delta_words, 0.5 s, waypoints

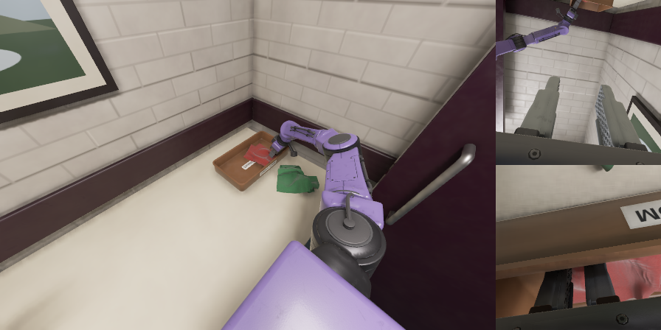R 139 661 730, -27 93 25, -69 0 -73, 18. L -513 444 -8, 64 8 76, -76 0 65, 40. Base. Head -46 46. Camera 684, 0 72 70, 100 0 0

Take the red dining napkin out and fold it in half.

R down 3 close 5 L away 1 B500500500 E501500
